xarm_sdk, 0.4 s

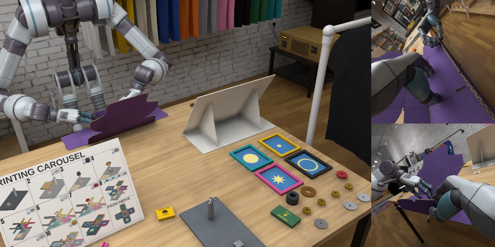R 558 -99 49, -5 86 -51, 95 20 25, 8, tips 21 46 149, 29 73 152, 6 76 152. L 651 52 23, 22 -4 -97, -7 100 -5, 68, tips 21 -14 153, 30 -103 155, 6 -102 154. Base. Camera 2092 -444 907, -74 42 -52, 52 85 -4
right.set_servo_cartesian([557.8, -99.5, 49.1, 153.9, -55.7, 123.6])
right.set_gripper_position(55)
right.move_thumb(21.2, 46.4, 149.4)
right.move_index(29.3, 73.3, 151.7)
right.move_middle(6.0, 75.8, 151.7)
left.set_servo_cartesian([651.4, 52.2, 23.1, -176.8, 12.5, -175.1])
left.set_gripper_position(487)
left.move_thumb(20.7, -13.7, 153.4)
left.move_index(29.8, -102.9, 155.1)
left.move_middle(5.9, -101.6, 154.3)
base.move(0.0, 0.0, 0.0)

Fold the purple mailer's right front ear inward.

right.set_servo_cartesian([553.2, -96.1, 47.3, 154.0, -55.8, 123.0])
right.set_gripper_position(0)
right.move_thumb(23.7, 59.5, 145.7)
right.move_index(29.4, 59.9, 148.7)
right.move_middle(6.0, 68.9, 150.8)
left.set_servo_cartesian([652.2, 52.4, 7.8, -177.9, 12.3, -175.2])
left.set_gripper_position(483)
left.move_thumb(23.7, -15.7, 153.4)
left.move_index(30.9, -104.8, 155.1)
left.move_middle(5.9, -101.7, 154.2)
base.move(0.0, -0.1, 0.0)
